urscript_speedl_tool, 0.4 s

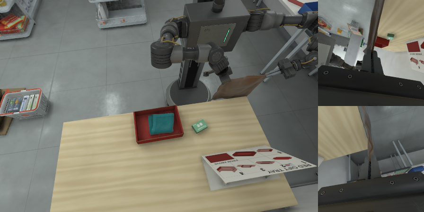R 389 749 552, 52 84 14, -15 -7 99, 3. L 655 757 592, -86 50 -10, 15 7 -99, 3. Base. Camera 995, -2 89 45, 100 2 0

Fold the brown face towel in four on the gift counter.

speedl(in_tool([0.015, -0.063, 0.023, -0.06, 0.00, 0.05]), a=5) # right
rq_move(247) # right
speedl(in_tool([0.022, 0.062, 0.014, 0.05, 0.01, -0.07]), a=5) # left
rq_move(247) # left
set_base([0.000, 0.000, 0.000])
